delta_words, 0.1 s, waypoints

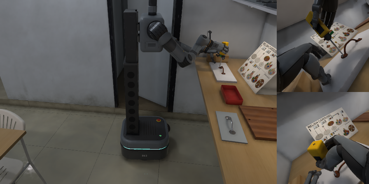R 726 516 1691, 70 50 51, 58 2 -81, 36, tips 19 19 124, 26 71 124, 6 71 124, -15 71 121. L 734 644 1774, 50 77 -40, -61 64 47, 70, tips 17 -3 121, 27 -89 125, 6 -89 125, -13 -40 67. Base. Camera 702, 0 48 88, 100 1 0

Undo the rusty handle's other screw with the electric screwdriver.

R right 1 tipaway 0 close 15t501530492i499483496m500492498r500496499 L left 1 down 6 away 1 ccw 1 open 11t499510499i500500500m500499500r500500500 B500500500
